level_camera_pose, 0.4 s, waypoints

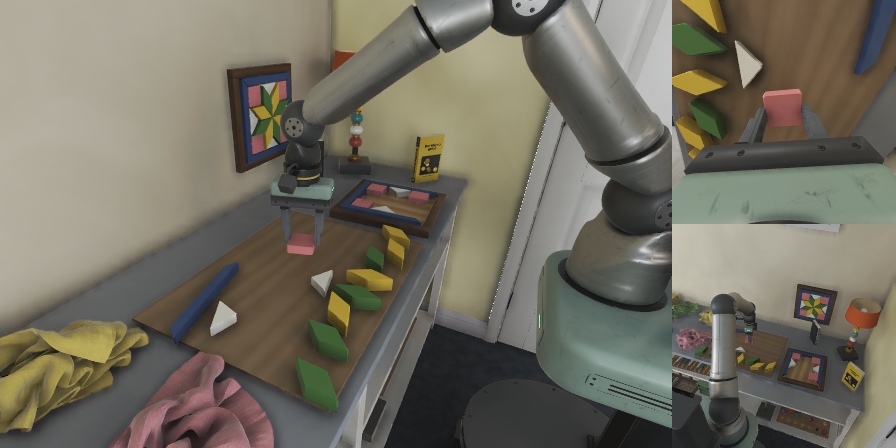R -54 371 653, -1 100 -1, -99 -1 12, 50. Base. Camera 446, 1 46 89, 100 -3 0
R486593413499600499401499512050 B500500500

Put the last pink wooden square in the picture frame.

R515592439500600500403500525045
